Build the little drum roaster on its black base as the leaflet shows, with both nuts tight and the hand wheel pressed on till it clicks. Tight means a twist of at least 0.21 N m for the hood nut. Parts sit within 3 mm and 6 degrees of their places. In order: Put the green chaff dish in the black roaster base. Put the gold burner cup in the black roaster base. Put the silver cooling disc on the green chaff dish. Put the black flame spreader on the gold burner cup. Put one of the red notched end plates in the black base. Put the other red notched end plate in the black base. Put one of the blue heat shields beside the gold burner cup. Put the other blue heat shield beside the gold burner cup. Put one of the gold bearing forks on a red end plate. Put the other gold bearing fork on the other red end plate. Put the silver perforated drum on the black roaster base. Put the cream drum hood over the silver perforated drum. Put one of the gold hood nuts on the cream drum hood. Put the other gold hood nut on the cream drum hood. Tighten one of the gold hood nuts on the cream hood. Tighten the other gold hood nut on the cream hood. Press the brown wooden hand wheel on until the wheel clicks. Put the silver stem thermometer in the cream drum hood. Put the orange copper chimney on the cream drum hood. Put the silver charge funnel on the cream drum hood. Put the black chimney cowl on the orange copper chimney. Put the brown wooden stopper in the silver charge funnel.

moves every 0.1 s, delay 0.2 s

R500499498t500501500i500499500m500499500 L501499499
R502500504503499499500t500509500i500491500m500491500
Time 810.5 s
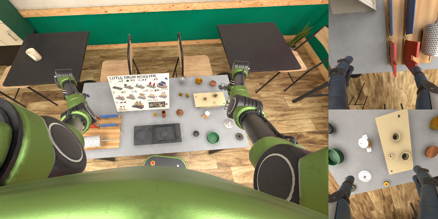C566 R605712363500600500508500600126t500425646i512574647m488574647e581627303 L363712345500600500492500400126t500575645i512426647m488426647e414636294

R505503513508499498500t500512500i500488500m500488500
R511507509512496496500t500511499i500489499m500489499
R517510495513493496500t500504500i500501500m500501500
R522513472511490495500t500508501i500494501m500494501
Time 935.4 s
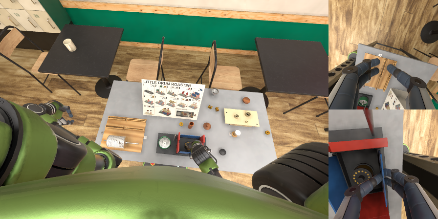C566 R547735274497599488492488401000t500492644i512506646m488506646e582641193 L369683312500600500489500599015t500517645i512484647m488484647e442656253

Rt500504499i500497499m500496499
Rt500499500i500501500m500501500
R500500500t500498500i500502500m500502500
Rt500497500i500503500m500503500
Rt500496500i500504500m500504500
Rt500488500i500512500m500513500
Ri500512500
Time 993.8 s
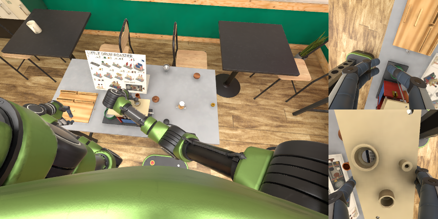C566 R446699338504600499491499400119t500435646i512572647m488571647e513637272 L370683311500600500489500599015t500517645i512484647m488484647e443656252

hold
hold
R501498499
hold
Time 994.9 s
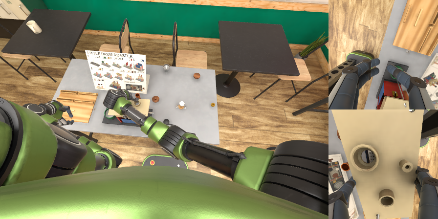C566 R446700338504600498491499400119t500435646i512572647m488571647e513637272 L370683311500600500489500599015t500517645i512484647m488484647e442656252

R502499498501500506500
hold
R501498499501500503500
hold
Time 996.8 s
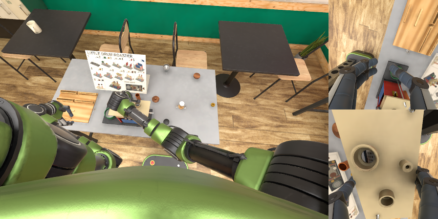C566 R446703338498600499491499400122t500434645i512573646m488573646e516640270 L370683311500600500489500599031t500525646i512477647m488477647e442656252

Rt500498501 Li500498500
Rt500498500i500498501m500498501 Lt500501500
Rt500499500
Ri500497501m500498501
Rm500497501
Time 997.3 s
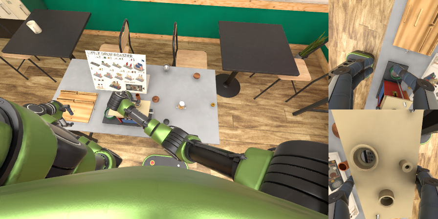C566 R446703338498600499491499400126t500429646i512574647m488574647e516640270 L370683311500600500489500599044t500531645i512470647m488471647e442656252

R501496499t500501500 L501500502
R502483499i500497501 L502504514500502500500
R508471497500501500500m500497501 L503510529500505500500
R525470491500505500500i500498501 L506516546500507500500
R543477484500510500500t500499500i500500501m500500501 L509520556500508500500
R558488479500513500500t500495500i500502500m500502500 L513521561501509500500
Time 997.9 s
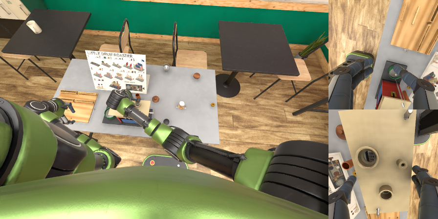C566 R447697338498600500491500400124t500430646i512571647m488571647e517640270 L370685317500600500492500600044t500531645i512470647m488470647e441656254

R566496478500515500500i500502499m500502499 L517522562501510500500
R569501478500515499500m500502499 L522522562501510500500
R569503478500515499500i500501499 L527522561501510501500
R569503480499515499500 L532523558501510501500
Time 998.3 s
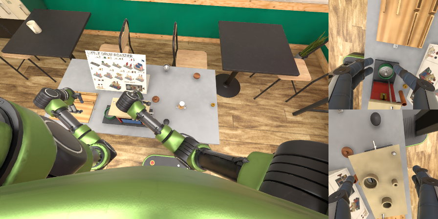C566 R465693332497600500477500403126t500425646i512573647m488573647e529648263 L374693337500600499503501600044t500531645i512470647m488470647e436654260

R569504481499515499500 L538523554501510500500
R570503483499515499500 L544523549501510500500
R571503484500515499500 L549523544501510500500
R571503485500516499500 L554523538501510500500
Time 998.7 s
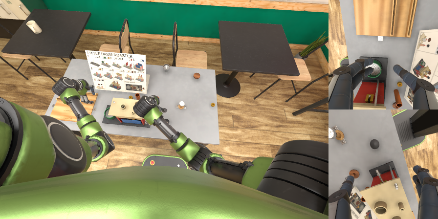C566 R488694326498600500460499408126t500425646i512573647m488574647e543654253 L384701357500600499514501599044t500531645i512470647m488470647e433652269

R571503486500516499500 L557523533501509500500
R570503487500515499500 L561523527501509500500
R570504489500515499500 L563523522501510500500
R570504490500515499500 L565523517501510500500
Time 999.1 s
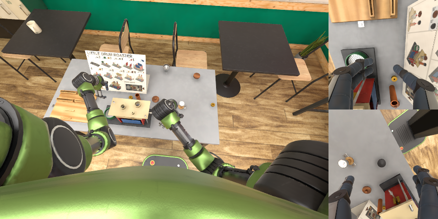C566 R511696322498600500445499417126t500425646i512574647m488574647e555656243 L401709370500600499525501597044t500531645i512470647m488470647e434651275

R570503491500515499500 L565524512501510500500
R571503493500515499500 L563527508501509499500
R571503494500515499500 L557530504500508499500
R571503496500515499500 L540531502500506499500
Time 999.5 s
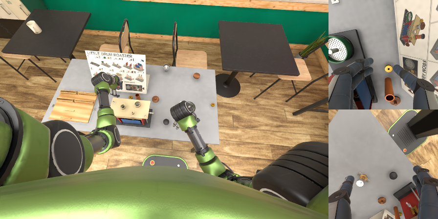C566 R534697320498600500431499427126t500425646i512574647m488574647e562656233 L421717376499600500536501593044t500531645i512470647m488470647e439651277

R570503496500515499500 L524528500
R570503498500515499500 L510519499
R570504499500515498500 L503509499
R571503501500515498500
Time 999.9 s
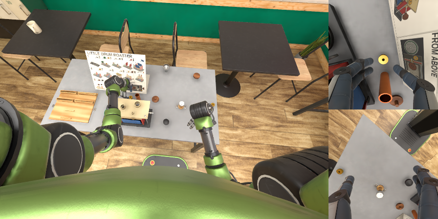C566 R557698319498600500420499440126t500425646i512574647m488574647e562655225 L434727377500600499542501591044t500531645i512470647m488470647e442651279

R571503502500515498500
R570503504500515499500
R567503504500514499500
R556502504500512499500
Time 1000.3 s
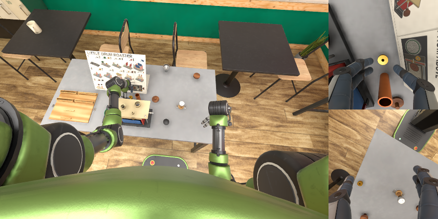C566 R580699320499600500411499455126t500425646i512574647m488574647e558655226 L435728378500600500542500591044t500531645i512470647m488470647e443651279

R543502504500509498500
R526501502
R513500501500503499500
hold
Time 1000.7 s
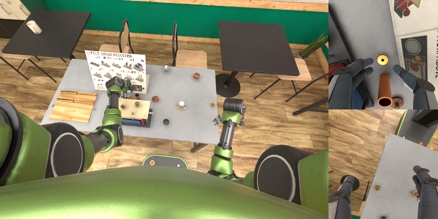C566 R597700322499600500406499467126t500425646i512574647m488574647e557656233 L434728377500600500542500591044t500531645i512470647m488470647e442651279

hold
hold
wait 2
R499500500
L499500500
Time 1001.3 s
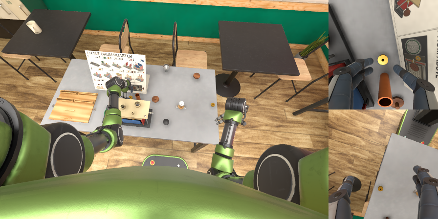C566 R600700322500600500405500469126t500425646i512574647m488574647e557656235 L434728377500600500542500591044t500531645i512470647m488470647e442651279

hold
hold
hold
L500500499
L500506499
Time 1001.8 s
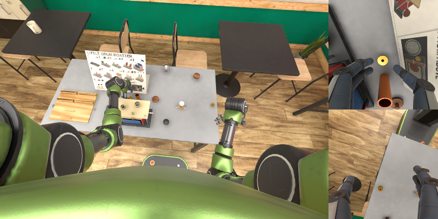C566 R599700322500600500405500468126t500425646i512574647m488574647e557656235 L434729378500600500542500591044t500531645i512470647m488470647e442650280

L500513499
L500520500
L500524500
L499521500
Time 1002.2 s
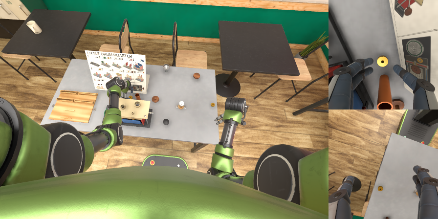C566 R599700322500600500405500468126t500425646i512574647m488574647e557656235 L434731378500600500542500591044t500531645i512470647m488470647e442650280

L500515500
L499508499
hold
hold
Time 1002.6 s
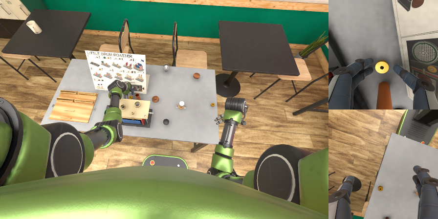C566 R599700322500600500405500468126t500425646i512574647m488574647e557656235 L434738378500600500542500591044t500531645i512470647m488470647e442649283

hold
Lt500496500i500505500m500505500
Lt500495500m500506500
Lt500495500i500505500m500506500
Lt500495500i500505500m500506500
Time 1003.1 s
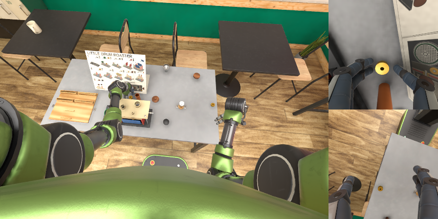C566 R599700322500600500405500468126t500425646i512574647m488574647e557656235 L434739378500600500542500591042t500530645i512471647m488471647e441649284

Lt500495500i500505500m500506500
Lt500495500i500505500m500506500
Lt500495500i500505500m500506500
Lt500500501i500505500m500501499
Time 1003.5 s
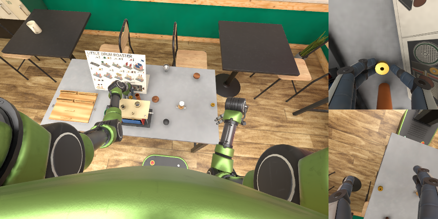C566 R599700322500600500405500468126t500425646i512574647m488574647e557656235 L434738378500600500542500591028t500524645i512477647m488479647e441649284

Lt500501500i500505500
Li500506500
Lt500492497i500503498m500506498
Lt500486495i500506497m500510497
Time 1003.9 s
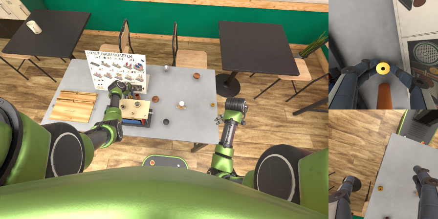C566 R599700322500600500405500468126t500425646i512574647m488574647e557656235 L434738378500600500542500591024t500523646i512482647m488480647e441649284

L501497499t500487496m500509498
L500486499t500488496i500508497m500510497
L500472498m500511497
L499456497i500509497
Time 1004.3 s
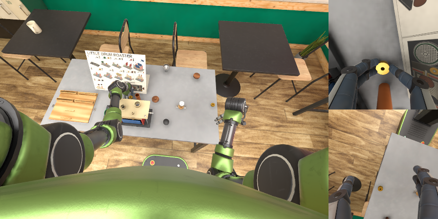C566 R599700322500600500405500468126t500425646i512574647m488574647e557656235 L434738378500600500542500591021t500520645i512483646m488481646e441649284

L498444495500499500500
L497438493500498500500m500512496
L496436489500497500500t500487496i500510497m500513496
L493437484500495500500t500485495i500512496m500514495
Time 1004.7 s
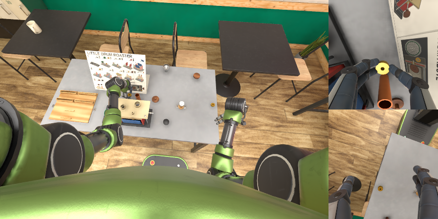C566 R599700322500600500405500468126t500425646i512574647m488574647e557656235 L434727377500600500542500591021t500520645i512483646m488481647e442651279

L490438479500493500500m500515495
L487443471499491500500
L484448464499489500500
L479456457499487500500
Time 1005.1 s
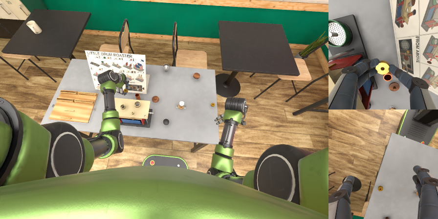C566 R599700322500600500405500468126t500425646i512574647m488574647e557656235 L432706373500600501537499593020t500520645i512483646m488482647e443653272

L477463452499485500500
L475472449499484500500
L476481450499484500500
L482496463499488500500
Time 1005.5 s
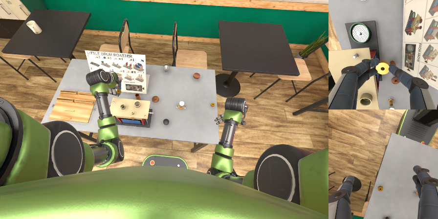C566 R599700322500600500405500468126t500425646i512574647m488574647e557656235 L426690361500600501524499597020t500520645i512483646m488482647e444655262

L490509477
L495512490500497501500
hold
hold
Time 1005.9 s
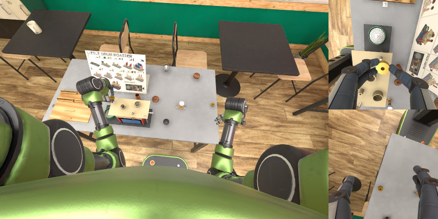C566 R599700322500600500405500468126t500425646i512574647m488574647e557656235 L420687348501600500510500600020t500520645i512483646m488482647e447656253

hold
hold
hold
hold
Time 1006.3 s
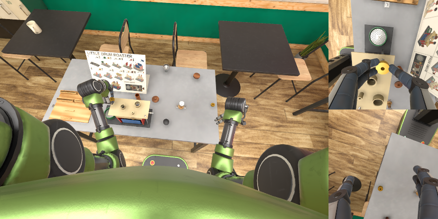C566 R599700322500600500405500468126t500425646i512574647m488574647e557656235 L419689347500600500509500600020t500520645i512483646m488482647e447656251

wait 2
L500500499499500499500
L500502499498500499500
L500503499498499499500
L500504499498499499500m500515494
L500504499498500499500
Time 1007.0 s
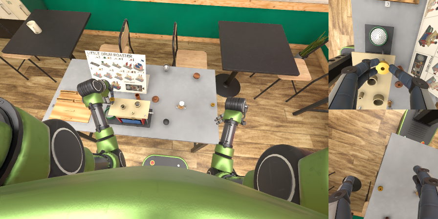C566 R599700322500600500405500468126t500425646i512574647m488574647e557656235 L419690347500600499509501600020t500520645i512483646m488482647e447656252

L500504499
L499505499499500499500
L499506499
L500506499
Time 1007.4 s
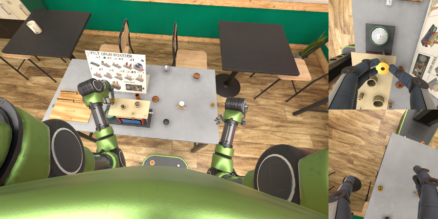C566 R599700322500600500405500468126t500425646i512574647m488574647e557656235 L419691347501600497508503600020t500520645i512484646m488482647e447656253

L500506499
L500506499
L500506498
L500505498
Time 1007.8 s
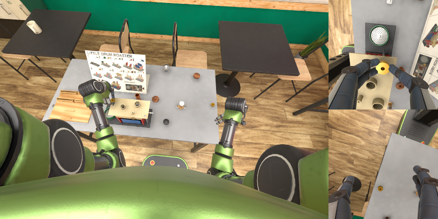C566 R599700322500600500405500468126t500425646i512574647m488574647e557656235 L419694347502600497508503600020t500520645i512484646m488482647e447656253

L500504499
hold
L500501499
hold
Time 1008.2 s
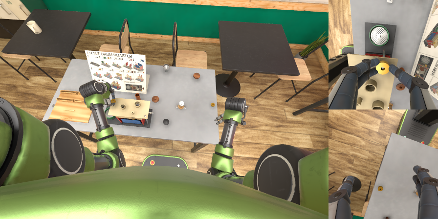C566 R599700322500600500405500468126t500425646i512574647m488574647e557656235 L419696347502600497508503600020t500520645i512484646m488482646e447656252

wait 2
Rt500504500i500496500m500496500 Lt500489497i500509497m500512496
Rt500512500i500488500m500488500 Lt500496499i500503499m500504499
Ri500488500 Lt500501500i500499500m500499500
Rt500510499i500489499m500490499 Lt500502500i500498500m500498500
Rt500510499i500489499m500490499 Lt500503500i500497500m500497500
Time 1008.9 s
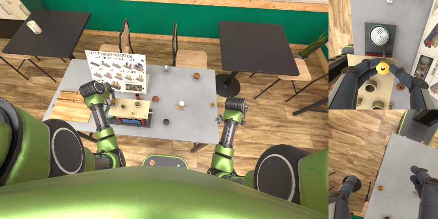C566 R599700322500600500405500468115t500433646i512565647m488565647e557656235 L419696347502600497508503600021t500521645i512483647m488482647e447656252

Rt500511500i500488500m500489500 Lt500504500i500496500m500496500
Rt500512500i500487500m500488500 L500500499t500506500i500491500m500493500
Rt500512500i500487500m500488500 Lt500504500i500493500
Rt500512500i500488500m500488500
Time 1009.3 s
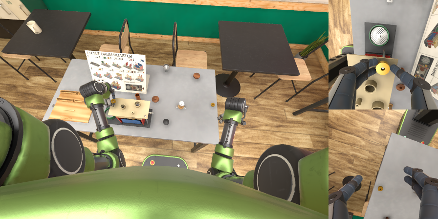C566 R599700322500600500405500468085t500448646i512549646m488551647e557656235 L419696347502600497508503600032t500526645i512478647m488477647e447656252

Rt500512500i500488500m500488500
Rt500512500i500489500m500488500
Rt500506500i500495500m500494500
Rt500505500i500496500m500495500
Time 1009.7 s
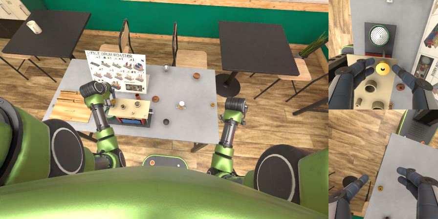C566 R599700322500600500405500468059t500461646i512536646m488538647e557656235 L419696347502600497508503600038t500528645i512473647m488473647e447656252

Rm500498500
Rt500509498i500493499m500493499
Rt500503500i500498500m500498500
R499501501500499500500t500508498i500494499m500493499
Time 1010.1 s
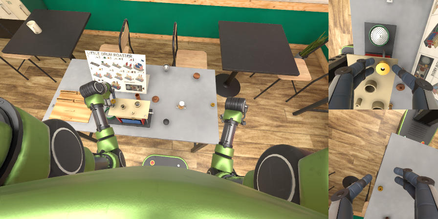C566 R599700322500600500405500468047t500467646i512531646m488532647e557656235 L419696347502600497508503600038t500528645i512473647m488473647e447656252

R498505510500495500500t500498501i500502501m500501501
R497511522500489500500
R496518536500484500500
R495523546500480500500m500501500
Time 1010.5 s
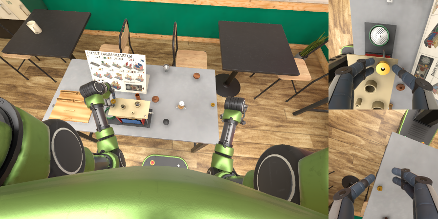C566 R599701324500600500406500466039t500472645i512528646m488528647e557656236 L419696347502600497508503600038t500528645i512473647m488473647e447656252

R495526552501477500500t500499500
R494527554501476500500
R494527554501475500500
R494527554501476500500
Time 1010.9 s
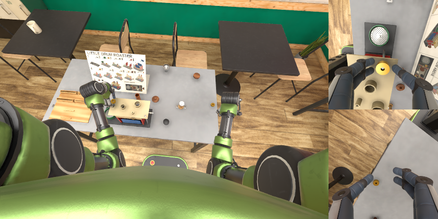C566 R597709339500600499416499445043t500469646i512530647m488530647e560656245 L419696347502600497508503600038t500528645i512473647m488473647e447656252

R494530552501476500500
R494534548502478500500
R496534534502484500500
R498530519
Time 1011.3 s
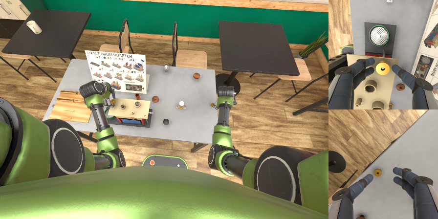C566 R595719357500600499434499425044t500469646i512530647m488530647e563654259 L419696347502600497508503600038t500528645i512473647m488473647e447656252

R499520507501496500500
hold
hold
hold
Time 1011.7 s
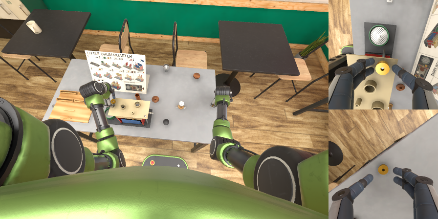C566 R594728364500600500443500418044t500469646i512530647m488530647e565652267 L419696346502600497508503600038t500528645i512473647m488473647e447656251

hold
hold
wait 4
R500506500
R500514500
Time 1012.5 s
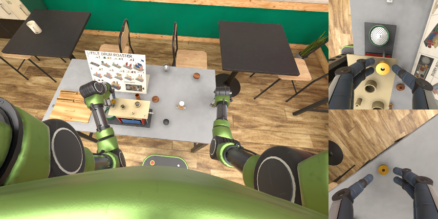C566 R594729364500600500443500418044t500469646i512530647m488530647e565652267 L419696347502600497508503600038t500528645i512473647m488473647e447656252

R500521500
R500524500
R500520500
R501515500
